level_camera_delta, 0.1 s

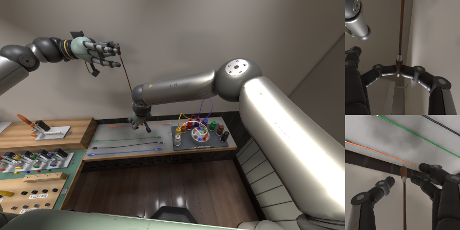R -181 522 449, -25 87 41, -82 3 -57, 29, tips 0 -24 145, 23 38 146, 0 23 147, -23 44 147. L -188 140 457, 100 0 9, -9 0 100, 5, tips 0 6 129, 23 -79 145, 0 -17 130, -23 -89 140. Base. Camera 1513, 0 72 69, 100 0 0

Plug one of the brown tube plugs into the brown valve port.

R500501500500500500499t500501500i500500500m500500499r500500500 L500500500500500500495t500484487i500500500m500527482r500500500 B500500500
